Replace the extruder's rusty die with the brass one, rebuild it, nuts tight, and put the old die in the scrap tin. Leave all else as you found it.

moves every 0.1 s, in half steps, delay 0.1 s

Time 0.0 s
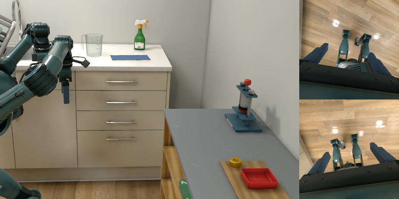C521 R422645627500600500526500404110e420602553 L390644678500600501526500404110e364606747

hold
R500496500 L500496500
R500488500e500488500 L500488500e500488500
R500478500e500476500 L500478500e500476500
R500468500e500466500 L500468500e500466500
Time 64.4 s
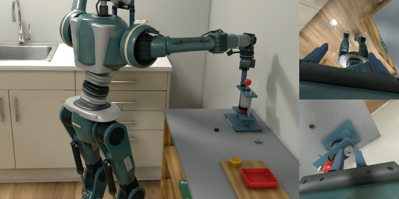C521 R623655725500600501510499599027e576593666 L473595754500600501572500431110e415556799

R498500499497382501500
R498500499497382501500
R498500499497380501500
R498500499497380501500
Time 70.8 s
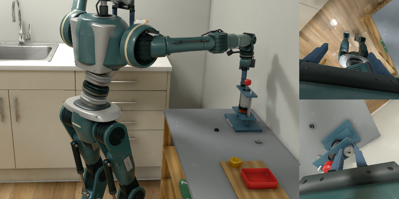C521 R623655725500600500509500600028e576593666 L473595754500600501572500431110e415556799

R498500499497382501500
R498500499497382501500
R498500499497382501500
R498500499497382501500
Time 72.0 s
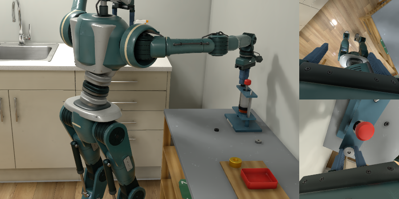C521 R623655725501600501446501416027e576594665 L473595754500600501572500431110e415556799

R498500499497380501500
R498500499497380501500
R498500499497382501500
R498500499497390501500
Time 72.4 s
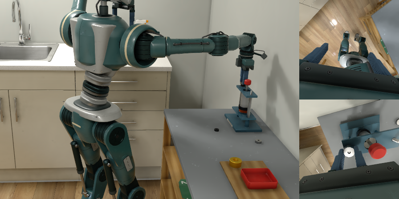C521 R623655725500600501531501405027e576595665 L473595754500600501572500431110e415556799

R498500499496430500500
hold
hold
hold
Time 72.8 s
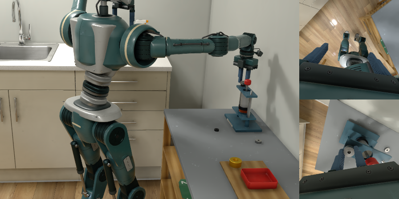C521 R623655725500600501567501426027e576595665 L473595754500600501572500431110e415556799

R498500499498544499510
R498500499498590499509
R501500498500608500500
R500500500500608500500
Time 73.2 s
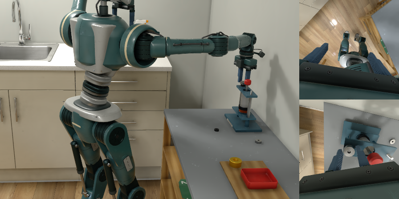C521 R623655725500600500531500405036e576595665 L473595754500600501572500431110e415556799

R500500500500608500500
R500498500501608498500
R500498500501608498500e500490500
R500500500501608498500
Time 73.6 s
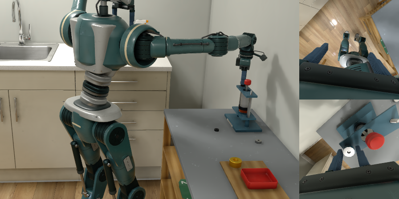C521 R623655725500600500452500412036e576595666 L473595754500600501572500431110e415556799

R500500500501608498500
R500500500500608500500
R501500498500608500500
R500500500501608498500
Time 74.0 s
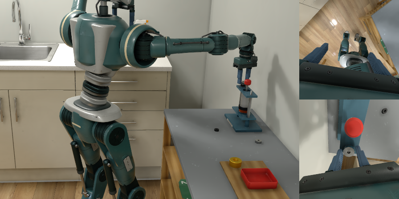C521 R623654725500600500403500474036e576594666 L473595754500600501572500431110e415556799

R500500500501608498500
R500500500501608498500
R500500500501608498500
R500500500501600498500
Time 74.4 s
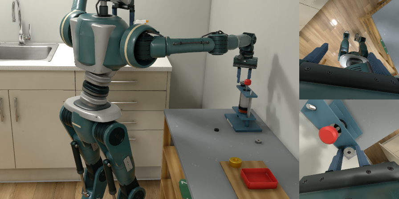C521 R623655724500600500415501552036e576594666 L473595754500600501572500431110e415556799

R500500500502562501500
R500500500502522501500
hold
hold
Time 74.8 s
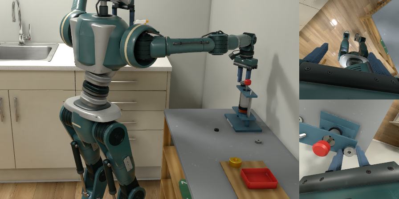C521 R623655725500600500440500580036e576594665 L473595754500600501572500431110e415556799

R500500500498494499464
R500500500498482499500
R500500500500442500500
R500500500499404502500e499496502
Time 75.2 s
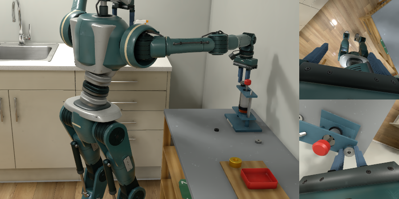C521 R623655725501600500431500573027e576594665 L473595754500600501572500431110e415556799

R500500500499386502500
R500500500499384502500
R500500500499382502500
R500500500499382502500
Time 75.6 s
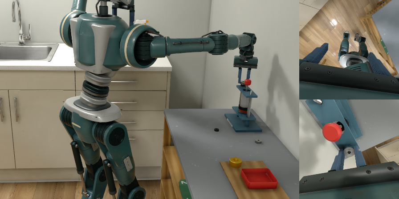C521 R623655724501600500400501498027e576594665 L473595754500600501572500431110e415556799

R500500500499384502500
R500500500499384502500
R497500501497382501500
R497500501497382501500
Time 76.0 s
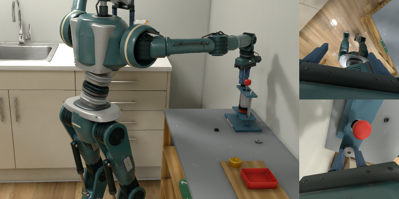C521 R623655725501600501438501422027e576595665 L473595754500600501572500431110e415556799

R498500499496382502500
R498500499496382502500
R498496499496382502500
R498494499497390501500e500490504
